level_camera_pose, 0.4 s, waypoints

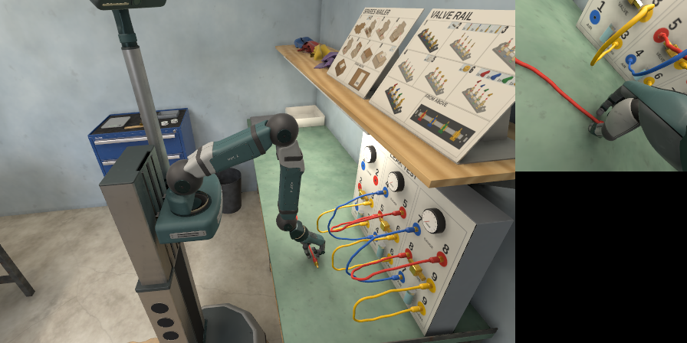R 177 892 796, 0 100 -3, 99 0 11, 9, tips 16 30 124, 16 65 125, 7 43 75. Base. Camera 909, -3 52 86, 100 6 0
R544723449500600497599500511009t500500500i500500500m500500500 B500500500

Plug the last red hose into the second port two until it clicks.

R544724449502600494599499516001t500506500i501493500 B501500500
